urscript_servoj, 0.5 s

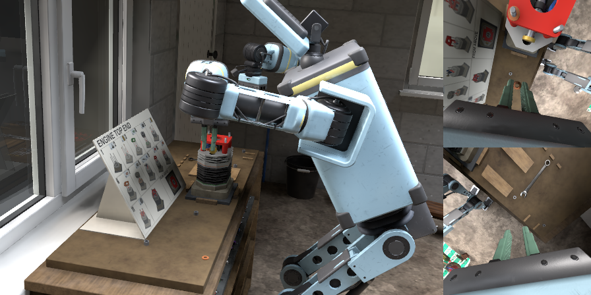R joints 147 86 -98 131 -76 103 -9, 348 -388 270, -1 0 -100, 82 -57 -1, 24. L joints 133 30 -94 119 -79 87 1, 409 89 232, 0 0 -100, -100 -7 0, 16. Torso joints 359. Base. Camera 128 1473 665, 16 -94 -29, -98 -19 7
servoj([2.5659, 1.5048, -1.7162, 2.2809, -1.3327, 1.7934, -0.1613]) # right
rq_move(199) # right
servoj([2.3213, 0.5318, -1.6321, 2.0734, -1.3790, 1.5234, 0.0258]) # left
rq_move(218) # left
set_torso([0.359])
set_base([0.000, 0.000, 0.0000])

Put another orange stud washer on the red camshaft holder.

servoj([2.5554, 1.5056, -1.7253, 2.2839, -1.3439, 1.7811, -0.1617]) # right
servoj([2.3273, 0.2287, -1.5539, 1.9391, -1.3394, 1.5476, -0.1575]) # left
rq_move(227) # left
set_torso([0.365])
